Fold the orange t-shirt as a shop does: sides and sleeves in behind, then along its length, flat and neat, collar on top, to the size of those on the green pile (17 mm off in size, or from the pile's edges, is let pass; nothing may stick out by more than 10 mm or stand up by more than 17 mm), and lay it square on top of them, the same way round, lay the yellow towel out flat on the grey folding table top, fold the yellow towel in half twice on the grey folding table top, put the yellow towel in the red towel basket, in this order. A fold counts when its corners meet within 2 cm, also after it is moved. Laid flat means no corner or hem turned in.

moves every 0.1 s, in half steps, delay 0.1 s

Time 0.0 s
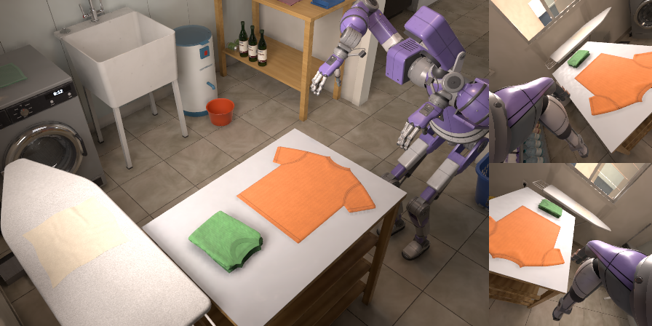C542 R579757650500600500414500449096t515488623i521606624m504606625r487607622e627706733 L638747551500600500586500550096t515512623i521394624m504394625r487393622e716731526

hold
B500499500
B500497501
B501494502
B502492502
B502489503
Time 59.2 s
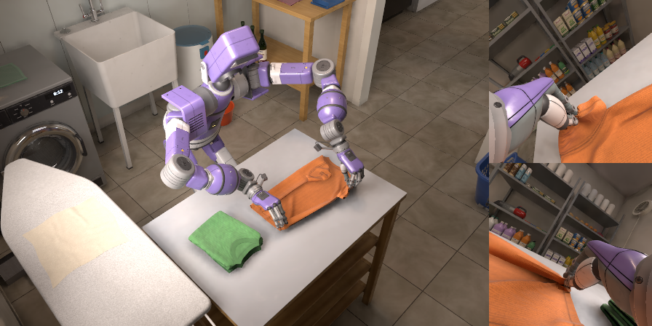C542 R523811514546574451540433437000t514541625i522552626m502551625r488547622e433755524 L591802551512598487440517578000t515464625i522451625m505452626r487453622e573738650

R504494493503500503500 L488480518497500495500e502486523
R502496494503500503500 L486484520495500493500e503490525
R504494495503500503500 L484484520494500495500e504498527
R500498497 L484490523494500495500e504500529
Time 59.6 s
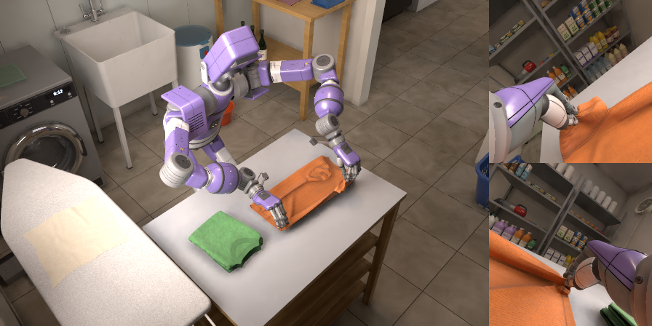C542 R524810512545575452541435436000t514541625i522552626m502551625r488547622e433753524 L588797555516597484441523578000t515464625i522451625m505452626r487453622e574736655

R501494496500500503500 L484486523494500495500e504502529
R500498497502500504500 L484490523494500495500e503502525
R501496498 L482490522494500495500
R499498502 L480498525494500492500
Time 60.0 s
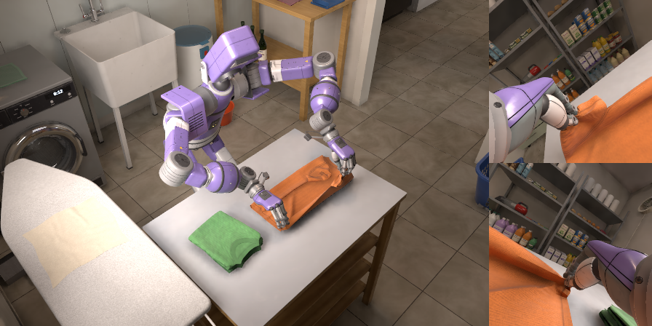C542 R524809511543577454542437435000t514541625i522552626m502551625r488547622e432752524 L585795560520596479442529576000t515464625i522451625m505452626r487453622e575736661

R497500503497500497500 L478502526492500491500
R495504503 L477508528489500491500
R493504505498500496500 L476508527489500491500
R493504505497500495500 L477510528490500490500
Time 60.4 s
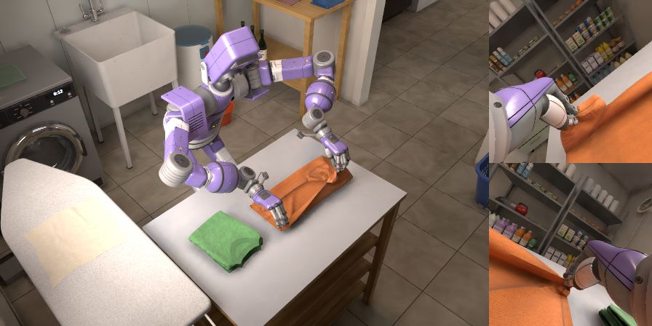C542 R524809512544576453542436435000t514541625i522552626m502551625r488547622e432752524 L580795565525593473444537574000t515464625i522451625m505451627r487453622e576739667

R495504506495500496500 L478510526492500491500
R495504506497500497500 L478514524491500492500
R496504505497500497500 L479520522489500491500e501520514
R496504505497500497500 L481524520490500490500
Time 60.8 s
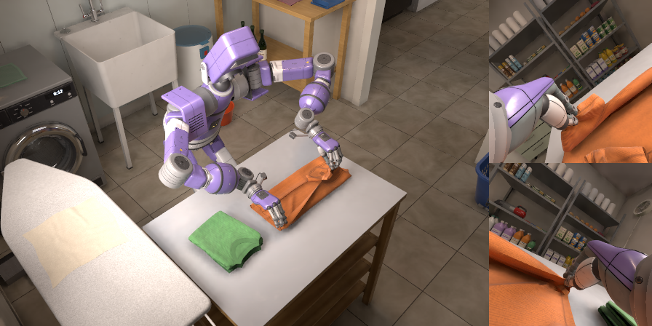C542 R523810513546574451540434437000t514541625i522552626m502551625r488547622e432754524 L576796570531589467447545572000t515464625i522451625m505451627r487453622e576744672

R496506505497500497500 L481524520492500491500t505462481
R493506505497500497500 L481524520491500492500
R493504505497500497500 L484520520491500492500
L490512512494500495500
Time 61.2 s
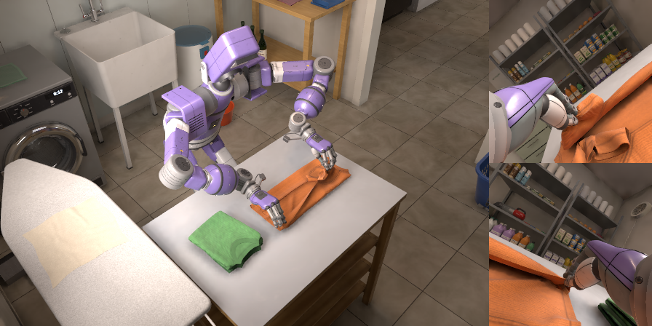C542 R522811514548572449539431439000t514541625i522552626m502551625r488547622e432755524 L572802575538583459451555567000t515463625i522451625m505451627r487453622e576750674

R500502500498500499500
L498502499
hold
L500500500
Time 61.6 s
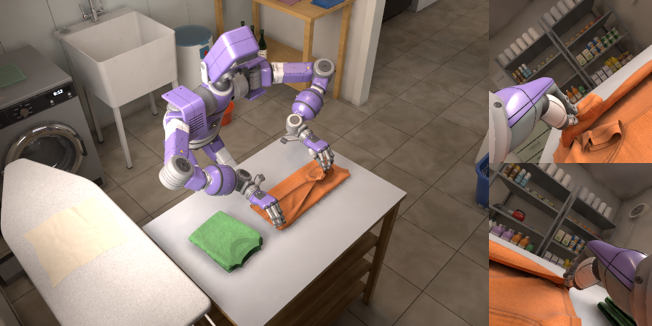C542 R521811514548571448538430440000t514541625i522552626m502551625r488547622e432756524 L570803577540581457452558566000t515463625i522451625m505451627r487453622e576752675

hold
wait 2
L497506503
L495512506502500501500
L494516508503500503500
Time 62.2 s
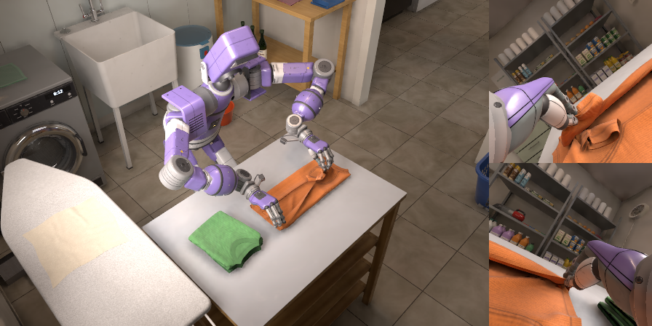C542 R521811514548571448538430440000t514541625i522552626m502551625r488547622e432756524 L570804577540581457452558566000t515463625i522451625m505451627r487453622e576753675

L494516508503500503500
L494516508503500503500
L494516508
L492514506503500503500e501500498
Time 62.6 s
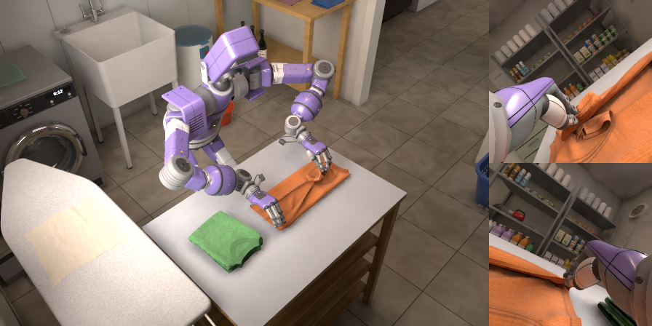C542 R521811514548571448538430440000t514541625i522552626m502551625r488547622e432756524 L568808579538583459451556567000t515463625i522451625m505451627r487453622e576754675

L494514508e499498494
L496508505
hold
hold
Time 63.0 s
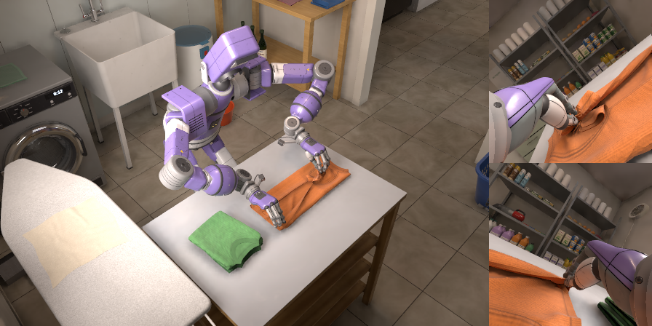C542 R521811514548571448538430440000t514541625i522552626m502551625r488547622e432756524 L567810580537584460450554568000t515463625i522451625m505451627r487453622e576754674

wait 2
L500500500508500506500
L501500498514500514500t504469485i497516492m500508494r500497500
L501500498517500517500t502489495i499500499m499494498r500489501
L500500500519500515500t500508499i500484500m500482499r499481500
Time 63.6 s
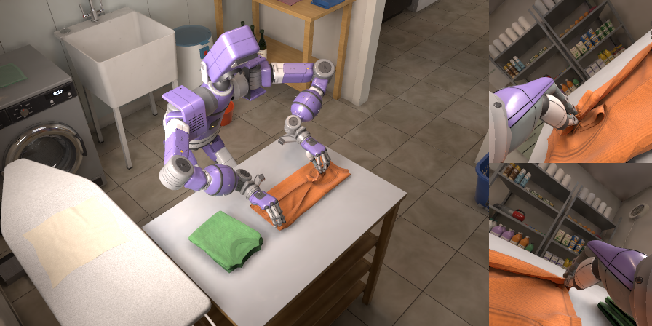C542 R521811514548571448538430440000t514541625i522552626m502551625r488547622e432756524 L567810580533588465448548570000t515463625i522450625m504451626r487453622e576752674

L500500500517500514500t500515500i499482501m501485500r500481500
L500500500516500515500t500518501i499481499m501485500
L500498500516500515500t500509501i499492500m500493500
L500498500517500517500t500502500i500498499e499470489
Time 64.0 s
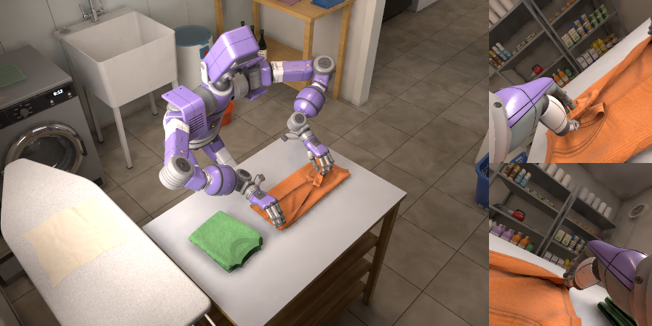C542 R521811514548571448538430440000t514541625i522552626m502551625r488547622e432756524 L567811581523595476443532576027t515475624i521432626m504433625r487432622e576748674

L501500498517500517500t500499500i500501500
L500500500516500515500
L492500506512502510500
L484500513508504506500
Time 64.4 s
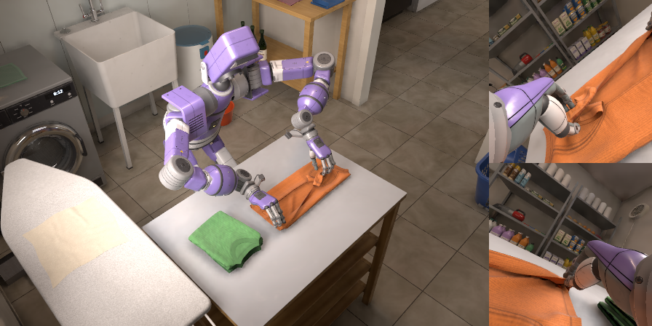C542 R521811514548571448538430440000t514541625i522552626m502551625r488547622e432756524 L566811581511599488440516579032t515477624i521430625m504430625r487430622e576743672

L483502517505506504500
L483502517505506504500
L483502517505504504500
L482502516505504504500
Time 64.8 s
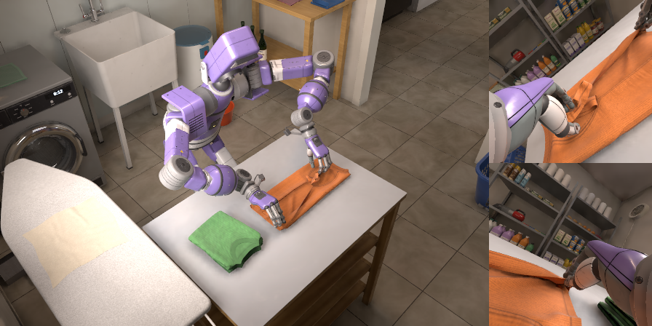C542 R521811514548571448538430440000t514541625i522552626m502551625r488547622e432756524 L563811584507600493443510582032t515477624i521430625m504430625r487430622e576742674

L482502516505504504500
L483502517505504504500
L483502517505504504500e498494509
L483502517505504504500e498492506
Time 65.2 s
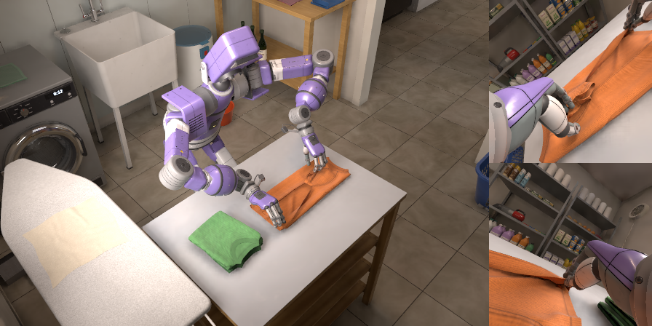C542 R521811514548571448538430440000t514541625i522552626m502551625r488547622e432756524 L559811588504600496445505583032t515477624i521430625m504430625r487430622e576742676

L482502516505506504500
L484498513505506504500
L492484506503510503500
L501466498502516501500
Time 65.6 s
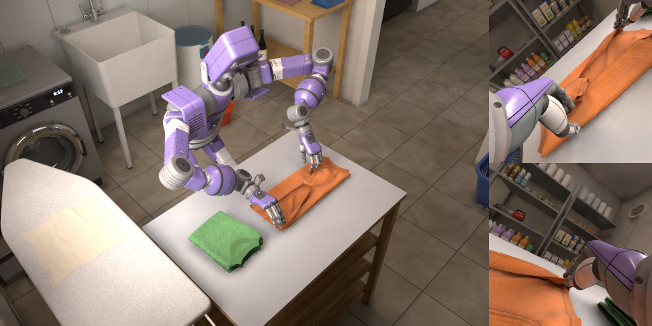C542 R521811514548571448538430440000t514541625i522552626m502551625r488547622e432756524 L555812592501600499448501586032t515477624i521430625m504430625r487430622e575741678

L505458494500518500500
L510456490500518500500
L522460482500520500500
L534462471500522500500e496476499
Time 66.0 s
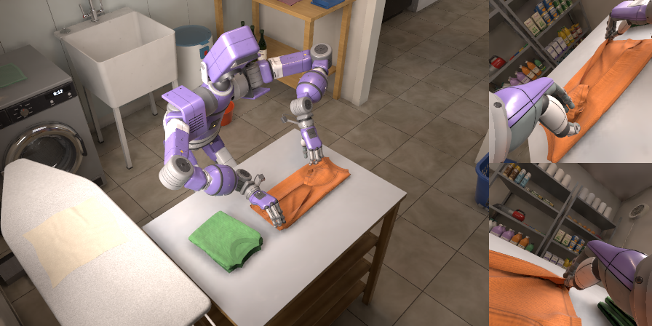C542 R521811514548571448538430440000t514541625i522552626m502551625r488547622e432756524 L556803591500600500460500591032t515477624i521430625m504430625r487430622e574737681

L541464466500522500500
L541464466500522500500
L541464466500522500500e503502487
L541464466500524500500
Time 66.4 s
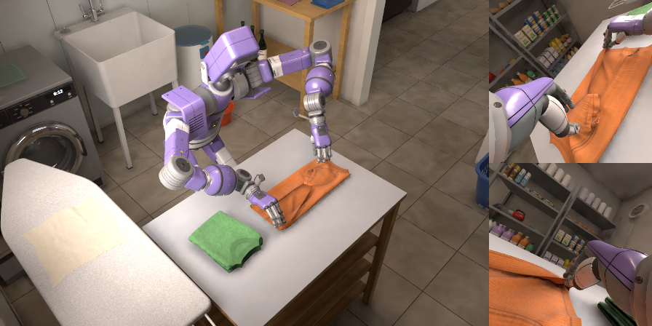C542 R521811514548571448538430440000t514541625i522552626m502551625r488547622e432756524 L564795584500600500476500597032t515477624i521430625m504430625r487430622e574733680

L539466468500524500500
L537466468500522500500
L524478481500514500500
hold
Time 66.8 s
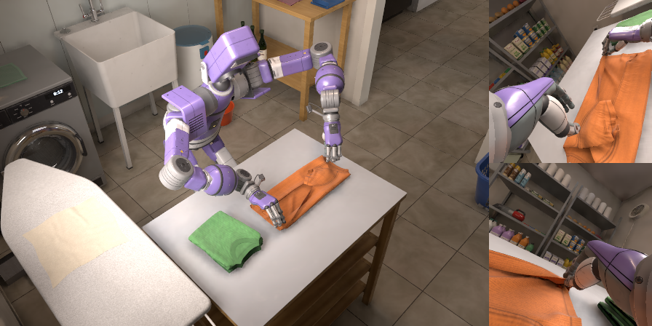C542 R521811514548571448538430440000t514541625i522552626m502551625r488547622e432756524 L572787577500600500493500600032t515477624i521430625m504430625r487430622e574733675

L500500500498500499500
hold
L500500500
hold
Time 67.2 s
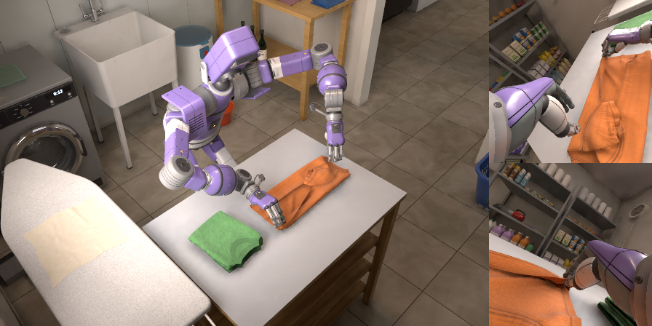C542 R521811514548571448538430440000t514541625i522552626m502551625r488547622e432756524 L573786576500600500495500600032t515477624i521430625m504430625r487430622e574733674

hold
R495500506
R490502510
R488504511
R490504510
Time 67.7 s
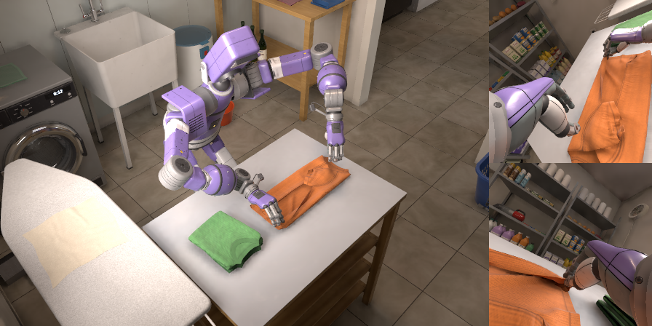C542 R520812516548571448538430440000t514541625i522552626m502551625r488547622e431756524 L573786576500600500495500600032t515477624i521430625m504430625r487430622e574733674

R490504510e504498501
R490502510e506490499
R495500506
R499500502
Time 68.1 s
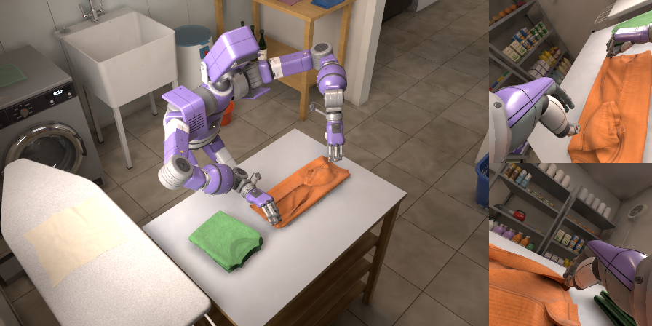C542 R518812518548571448538430440000t514541625i522552626m502551625r488547622e431756524 L573786576500600500495500600032t515477624i521430625m504430625r487430622e574733674

hold
hold
R500500500506500508500t506537481
R501500498514500514500t504526488i498486494m502495497r499505501
R503498497517498517500t502504496i499504499m501507499r499513501
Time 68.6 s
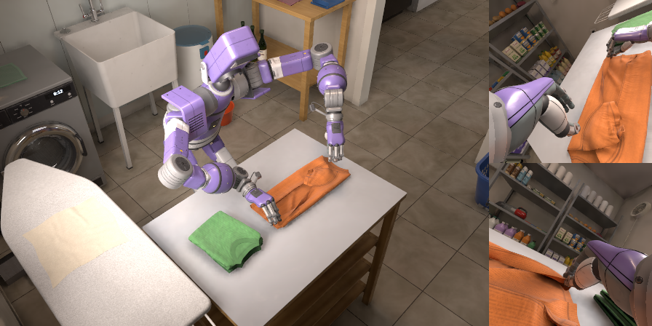C542 R518813518546574451541434437000t514541625i522552626m502551625r488547622e431755524 L573786576500600500495500600032t515477624i521430625m504430625r487430622e574733674

R501498498517498517500t501487499i499513499m501515500r500517500
R503498500516498518500t501483500i498516500m501513500r501512499
R503500500518496520500t501483501i498514499m501510500r500509499
R503500500517496517500t500494501i499505500m501504500
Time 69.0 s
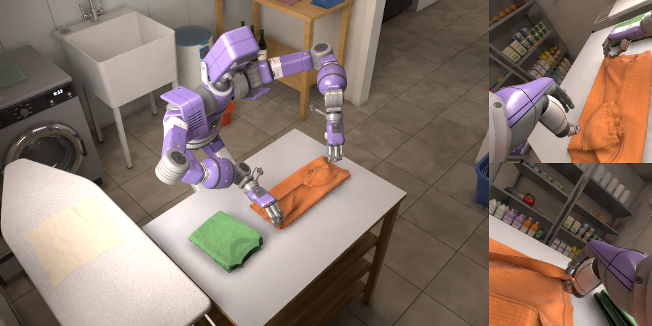C542 R518813518535585462550448430021t515529624i522566626m504565625r488564622e430749524 L573786576500600500495500600032t515477624i521430625m504430625r487430622e574733674

R501498498517498517500m500501500
R503498497517498517500i500498500
R503498497516498518500
R501500498516498518500
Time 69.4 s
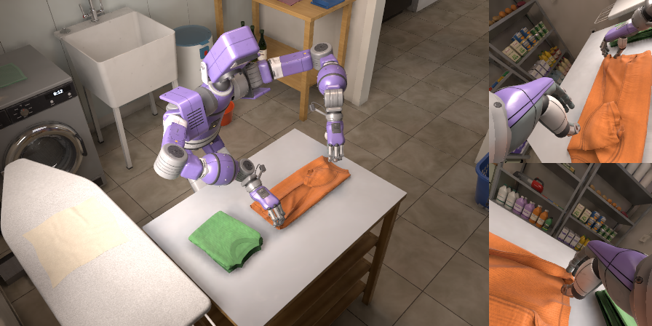C542 R518813518525593474557465426027t515526625i521568625m504567625r487568621e429743524 L573786576500600500495500600032t515477624i521430625m504430625r487430622e574733674

R504500498517498517500
R504500498517498517500
R501500498516498518500
R500502500516496518500
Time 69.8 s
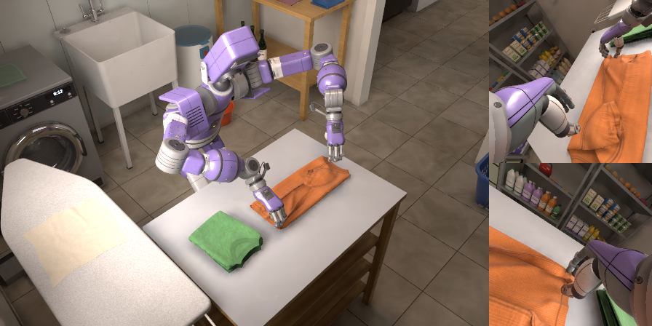C542 R518813518512598487561483423026t515526625i521567625m504567625r487568621e431738525 L573786576500600500495500600032t515477624i521430625m504430625r487430622e574733674

R500502503517494517500
R499502504519494515500
R498500506517494517500
R498502506517494517500e512498502
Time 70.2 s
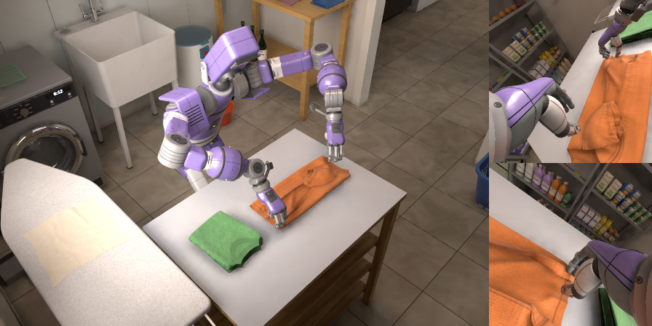C542 R517814519500600501566501425026t515526625i521567625m504567625r487568621e433733526 L573786576500600500495500600032t515477624i521430625m504430625r487430622e574733674

R498502506516494515500e504508498
R494502508512496510500
R489500514506498505500
R486500517503498503500
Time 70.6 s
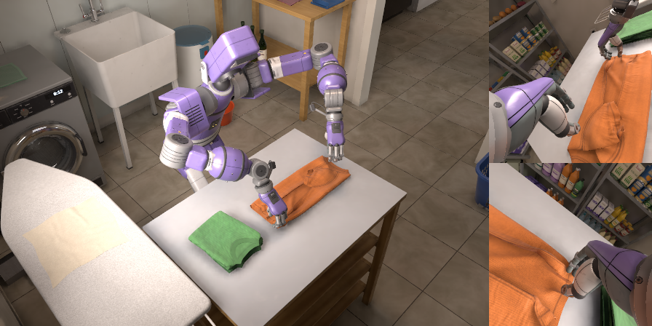C542 R516814521490599511568515428026t515526625i521567625m504567625r487568621e435733526 L573786576500600500495500600032t515477624i521430625m504430625r487430622e574733674

R485500516503498503500
R487500515503498503500
R487500515503498503500
R487500515503498503500
